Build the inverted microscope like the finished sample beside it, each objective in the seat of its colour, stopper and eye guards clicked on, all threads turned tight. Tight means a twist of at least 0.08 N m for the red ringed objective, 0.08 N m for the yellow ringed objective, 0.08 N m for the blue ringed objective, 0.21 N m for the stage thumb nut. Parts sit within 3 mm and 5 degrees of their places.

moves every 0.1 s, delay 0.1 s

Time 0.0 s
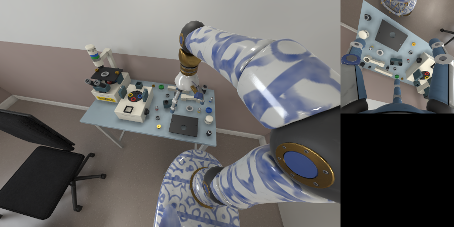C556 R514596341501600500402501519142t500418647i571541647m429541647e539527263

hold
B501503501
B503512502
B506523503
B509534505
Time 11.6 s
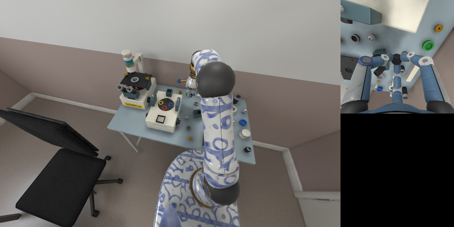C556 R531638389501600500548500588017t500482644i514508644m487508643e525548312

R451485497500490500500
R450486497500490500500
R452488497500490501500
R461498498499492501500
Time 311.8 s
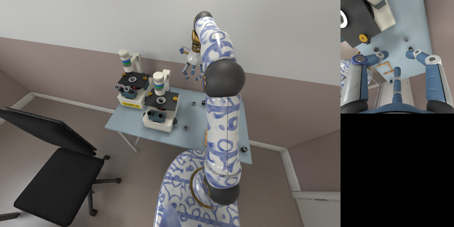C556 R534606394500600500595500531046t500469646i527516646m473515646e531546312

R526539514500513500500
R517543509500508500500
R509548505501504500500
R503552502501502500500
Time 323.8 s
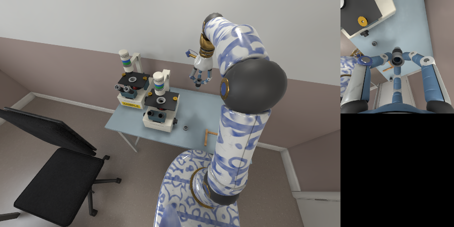C556 R537601378504600509593493536026t500479646i518510646m482511645e534534291

R462502475502482498500
R462502475502482498500t500521489i473484482m526485483
R462501474502483497500t500522489m527484482
R462501474502483496500t500521490i473484483m526485483
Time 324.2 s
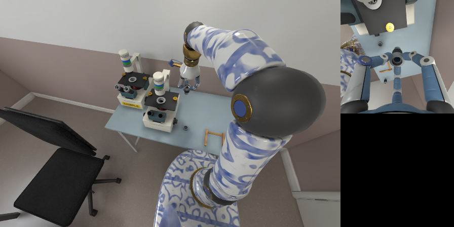C556 R520602367504599514579488560026t500479646i518510646m482511645e533530279

R462502475502483496500t500519491i476486485m523486485
R462502475502483496500t500516493i479488488m520488488
R462502475502483495500
R462502475502483495500t500517492
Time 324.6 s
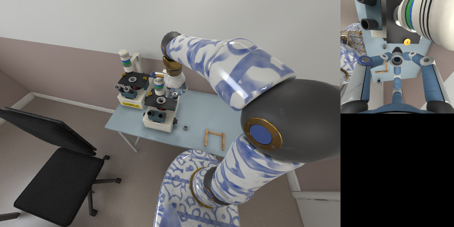C556 R502603356507598520560480578027t500478646i518510646m481511645e533528272

R463502475501483495500
R463502475501483495500
R462502475502483495500
R463502475502483496500
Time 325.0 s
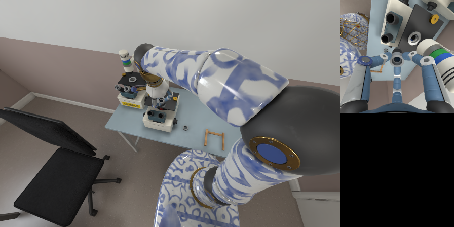C556 R485604346509597524536474590027t500478646i518510646m481511645e532528269

R466504477502484496500
R470506482501486496500
R480510492501491498500
R491514500500495499500
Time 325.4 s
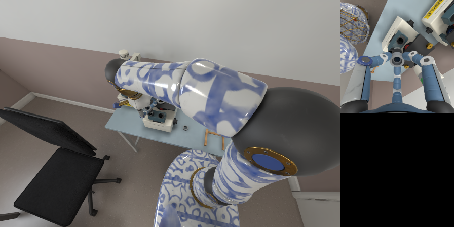C556 R469606336509595530509469595027t500478646i518510646m481511645e527529270

R498512503
R500508504500499500500
R501504503
hold
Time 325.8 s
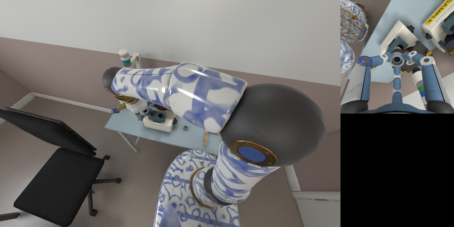C556 R468611337509595530506469595027t500478646i518510646m481511645e525529272

R501500501
hold
R501500500
hold
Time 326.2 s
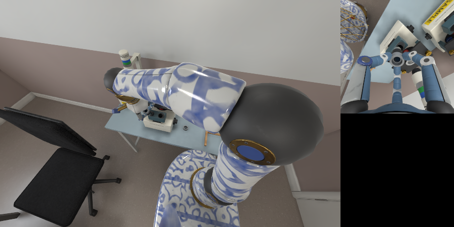C556 R468611337509595530506469595027t500478646i518510646m481511645e525529272

R500500500
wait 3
R500503503
R501507507
R501509509499500500500
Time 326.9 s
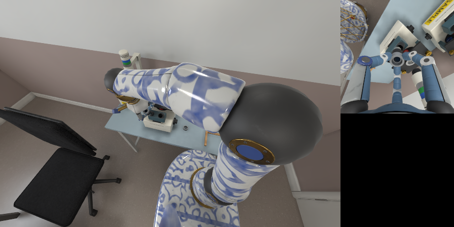C556 R468612338509595530506469595027t500478646i518510646m481511645e525530272

R501509508i480487488m521489488
R500507505
R501505503
R501503503
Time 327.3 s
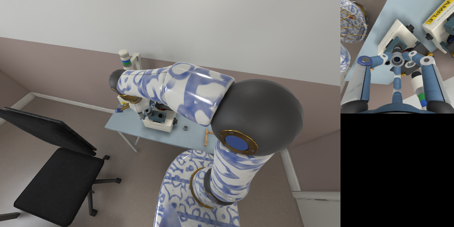C556 R468616341509595529506470595027t500478646i518510646m482511645e523530275

R501501504
R501499504501500500500
R501500503503500500500
R500503498507500499500
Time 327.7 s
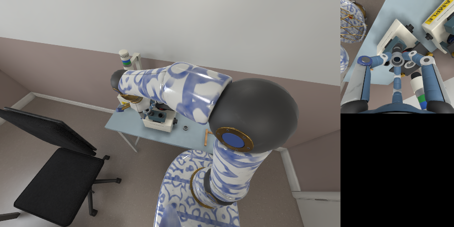C556 R468616343509595530506470595027t500478646i519510646m482511645e523531276

R499506494510501497500
R498506492511500497500
R498505493510500498500
R500503496506500499500
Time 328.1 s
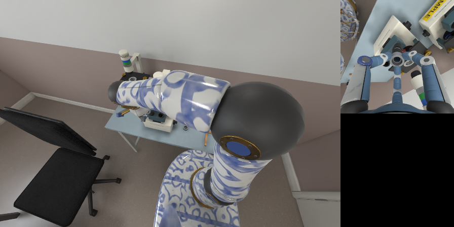C556 R468619341512589543505456589027t500478646i519510646m482511645e523530272

hold
Ri479489488m520487488
R500499500
R500500500
